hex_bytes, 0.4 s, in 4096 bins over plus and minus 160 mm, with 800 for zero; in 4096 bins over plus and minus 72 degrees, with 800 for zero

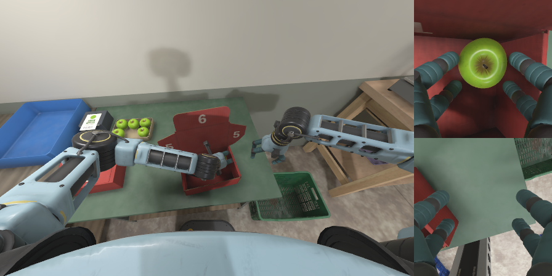R 235 507 268, -2 100 8, 96 4 -28, 70, tips 18 -43 131, 19 43 131, -19 43 131, -19 -43 131. L 60 587 283, 28 83 49, 88 -42 21, 52, tips 19 35 131, 19 -33 131, -19 -33 131, -19 32 131. Base. Head 0 55. Camera 640, 0 82 57, 100 0 0

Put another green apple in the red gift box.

8008008008008008005ED80080080080080080080080080080080080085063640792578982A86D8008008008007F28008007F380080080D800800800800800800
